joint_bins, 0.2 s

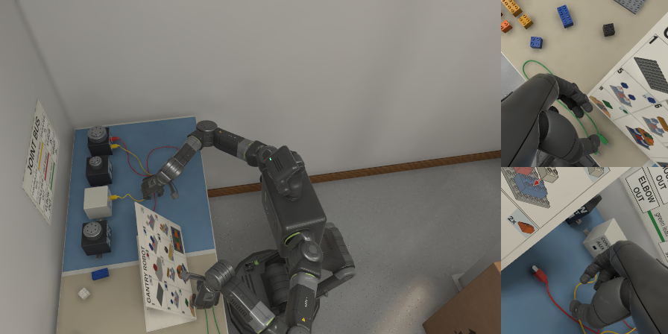R joints 80 51 -64 110 -127 93 -138, 517 -264 145, -2 -23 -97, 100 6 -4, 15, tips 15 26 124, 15 67 125, 6 44 75, -10 41 66, -22 39 60. L joints 115 64 -87 120 -83 92 -45, 416 221 234, 12 -64 -76, -35 -74 57, 31, tips 15 -24 124, 23 -70 125, 6 -70 125, -10 -41 66, -21 -39 60. Torso joints 278. Base. Camera 425 781 1652, -18 -58 -79, -96 26 3

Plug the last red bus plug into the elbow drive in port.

130 114 125 122 125 131 131 41 128 128 128 128 128 128 128 128 128 128 128 128 128 128 128 128 128 128 128 128 128 128 83 128 128 128 128 128 128 128 128 128 128 128 128 128 128 128 128 125 116 125
